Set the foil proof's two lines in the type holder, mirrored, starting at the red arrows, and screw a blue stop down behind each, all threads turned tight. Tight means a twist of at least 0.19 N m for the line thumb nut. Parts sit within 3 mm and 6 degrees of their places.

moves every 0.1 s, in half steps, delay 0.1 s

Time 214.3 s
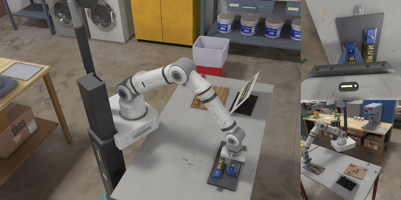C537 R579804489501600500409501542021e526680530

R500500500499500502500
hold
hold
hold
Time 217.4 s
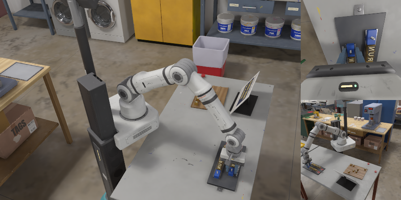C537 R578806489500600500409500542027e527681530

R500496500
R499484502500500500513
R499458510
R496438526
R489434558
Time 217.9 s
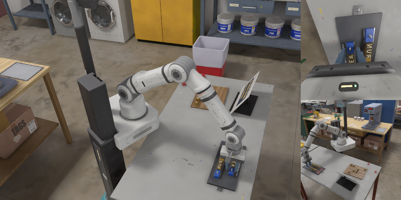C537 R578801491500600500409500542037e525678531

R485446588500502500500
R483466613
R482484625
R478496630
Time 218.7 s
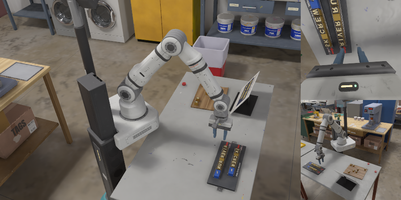C537 R571791537500600499410500543040e519658556

R480500630502502501500
R479500632
R479500632
R479500632
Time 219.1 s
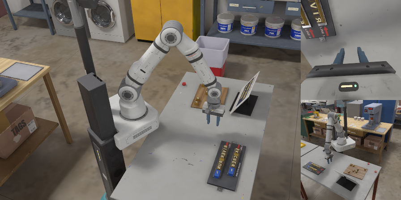C537 R567791564500600500410500544040e518653570

R480500630502502501500
R480500630
R479500632
R481500633
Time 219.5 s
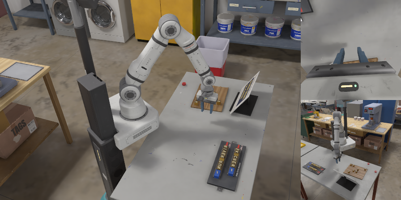C537 R563791591500600500411500545040e516651585

R481500633502502501500
R482500631
R481500633
R481500633
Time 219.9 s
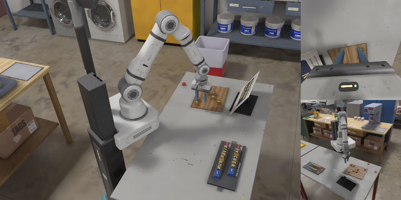C537 R559791618500600499411500546040e514652600

R481500633503502499500
R481500633
R481500633
R481500633
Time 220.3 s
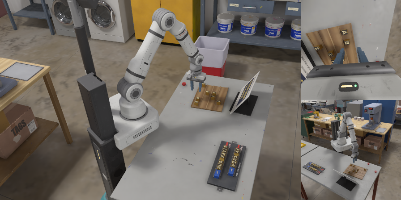C537 R555791645500600500412500547040e511654614

R481500633502502501500
R481498633
R480500630
R481500626
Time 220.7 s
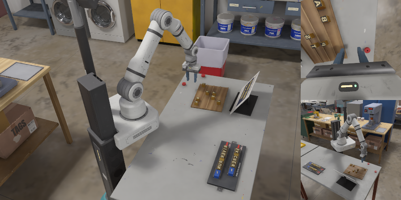C537 R551791672500600500412500548040e508660628

R482500616
R486500599502502501500
R488504574
R492512548
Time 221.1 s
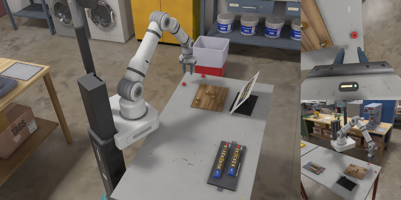C537 R547791694500600500412500548040e505667640

R495518528
R498522512
R501520504
R500514500
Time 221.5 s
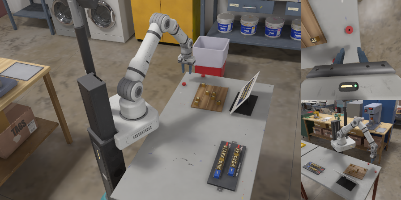C537 R547795700500600500412500548040e506672645

hold
hold
R501500498
hold
hold
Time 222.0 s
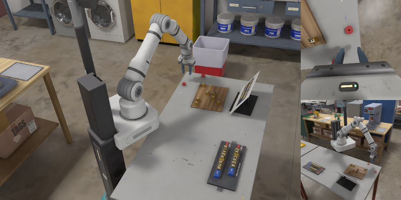C537 R547796700500600501412500548040e506673645

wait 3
R496500494
R492500485
R483500469
R476504458
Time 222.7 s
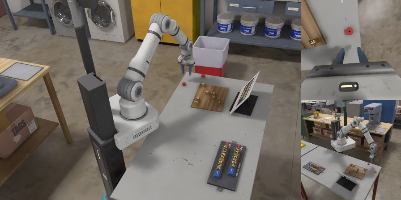C537 R546797698500600501412500548040e506672645

R473518453
R477532456
R485544470
R491548484
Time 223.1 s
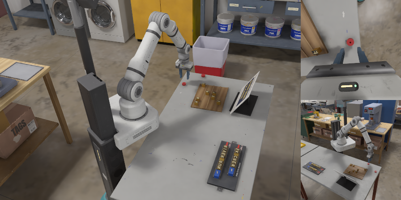C537 R541800690500600501413500548040e505669642

R496542494
R498532499
R500520500
R500510500
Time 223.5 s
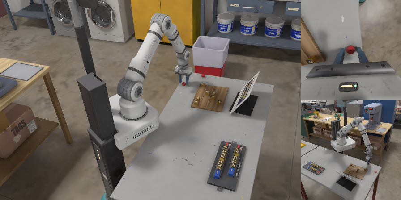C537 R540809687500600501413500548040e507673645

R500504500
hold
R500500500500500500477
hold
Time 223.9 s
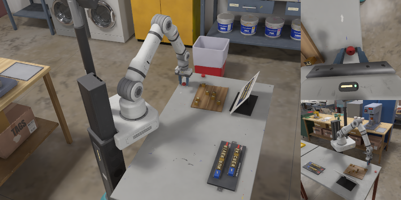C537 R540810687500600501413500548040e508674645

hold
hold
hold
hold
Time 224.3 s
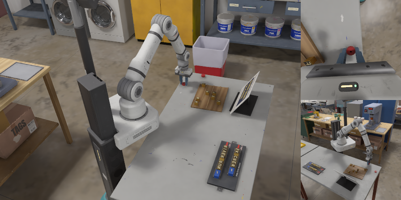C537 R540810688500600501413500548027e508674645

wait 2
R499492497
R499478496
R502452482500498500500
R505428460500494500500
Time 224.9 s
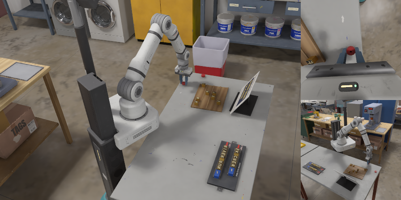C537 R540807687500600501412500548026e507673644

R508416425500488500500
R513418392498484499500
R513440374498480499500
R515464366497480501500
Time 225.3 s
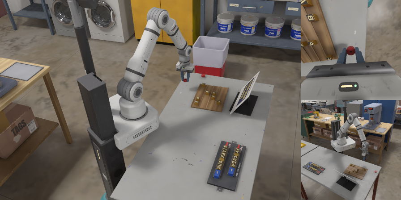C537 R542791670500600501408500540026e503659631

R517484362497480501500
R517494362498478499500
R515500362498478499500
R515502362498478499500
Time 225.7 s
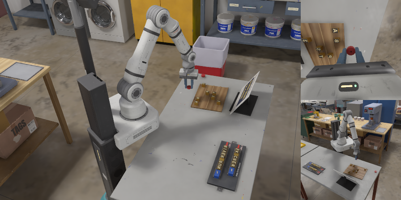C537 R545788642500600501403500526026e503650615

R517502362498480499500
R517500362498480499500
R517500362498478499500
R517502362498478499500
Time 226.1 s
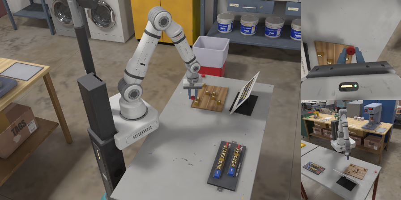C537 R547788614500600501401500511026e505647600

R517502360498478499500
R517500360498480499500
R517500360498480499500
R517500362498478499500
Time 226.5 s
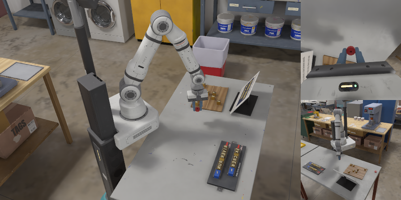C537 R550788586500600501400500496026e507646585

R517500362497478501500
R517500360496480501500
R515502360498480499500
R515502360498478499500
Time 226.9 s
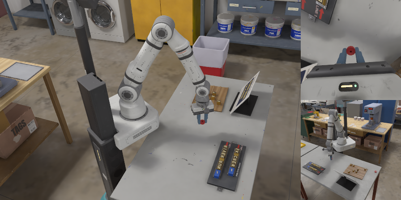C537 R553788558500600500402500481026e508647571

R517500360498478499500
R517500360497478501500
R517500360498480499500
R517502360498480499500
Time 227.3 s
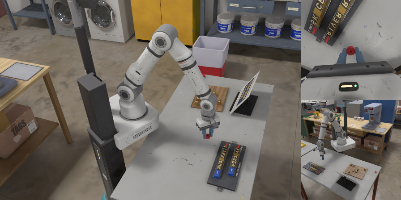C537 R556788530500600501406500466026e509651556

R517502362498478499500
R517500367497478501500
R515500380498482499500
R512504396498486499500
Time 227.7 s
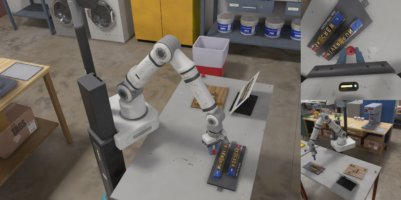C537 R559788502500600500412500453026e511657542

R509510423498488499500
R506516449
R504526474500496500500
R502530488
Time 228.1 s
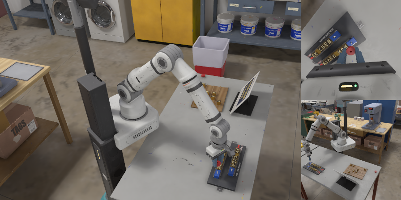C537 R560790488500600500415500447026e512664533

R501530496
R500526500
R499518502
R500508500
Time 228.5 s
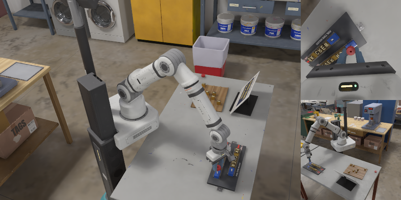C537 R560796487500600500416500446026e514668530

R500502500
hold
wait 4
R499502502
R499506502
